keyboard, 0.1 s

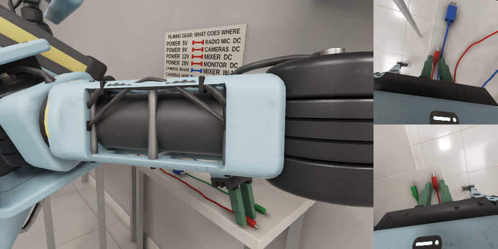R 136 294 412, 24 93 -27, -76 0 -65, 22. L -369 291 989, -24 93 29, 75 -1 66, 17. Base. Camera 309, 1 25 97, 100 -5 0

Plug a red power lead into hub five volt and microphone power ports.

-
